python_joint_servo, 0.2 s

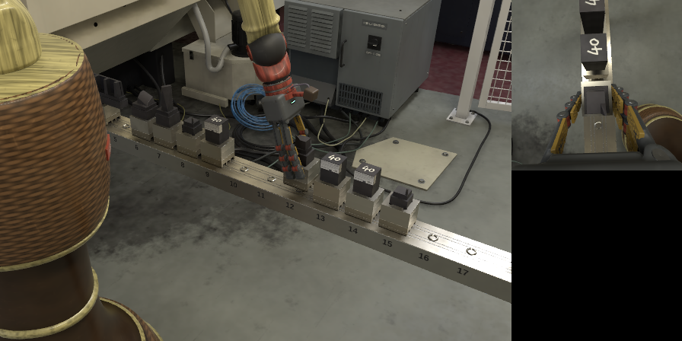R joints -17 43 40 81 -80 18 -44, 613 87 672, 26 -24 -94, -67 -74 0, 55. Torso joints 248. Base. Camera 344 -998 1378, 12 83 -55, 99 -15 0
arm.servo_j([-0.289, 0.759, 0.703, 1.422, -1.393, 0.311, -0.762])
arm.gripper.move(0.055)
torso.move(0.248)
base.move(0.000, 0.000, 0.000)

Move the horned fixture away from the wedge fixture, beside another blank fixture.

arm.servo_j([-0.291, 0.761, 0.714, 1.411, -1.403, 0.312, -0.749])
arm.gripper.move(0.044)
